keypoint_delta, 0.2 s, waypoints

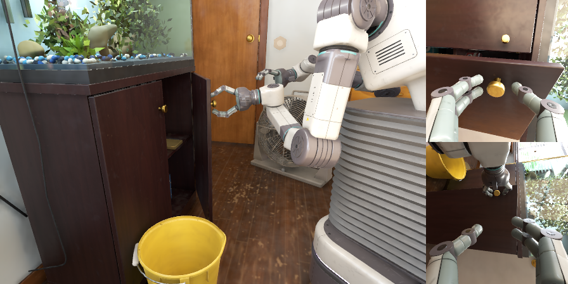R 215 150 1172, -89 21 -40, -19 -98 -8, 50, tips 0 -34 146, 12 33 147, -12 33 147. L 5 199 1016, -99 15 7, -15 -99 0, 48, tips 0 34 145, 12 -32 146, -12 -32 147. Camera 852, 0 34 94, 100 1 0

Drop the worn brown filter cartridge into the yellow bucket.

R496501497501505500500496499t500500500i500500500m500500500 L508500496500504499499495499t500500500i500500500m500500500
